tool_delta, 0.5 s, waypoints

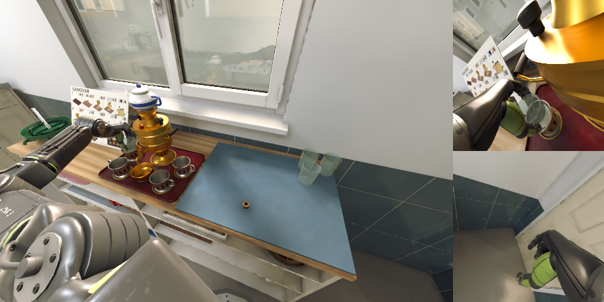R 545 250 -96, 0 100 -1, 91 0 41, 38, tips 15 10 124, 15 84 125, 6 43 74, -10 40 66, -22 39 60. L -483 454 606, -5 98 18, 17 19 -97, 61, tips 15 -8 124, 24 -84 125, 6 -84 125, -10 -43 56, -22 -41 51. Base. Head 37 40. Camera 554, 0 64 76, 100 0 0

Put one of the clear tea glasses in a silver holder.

R500500500500500500501t500500500i500500500m500500500r500500500l500500500 L501498489500500500519t500511499i500489500m500489500r500501502l501500500 B500500500
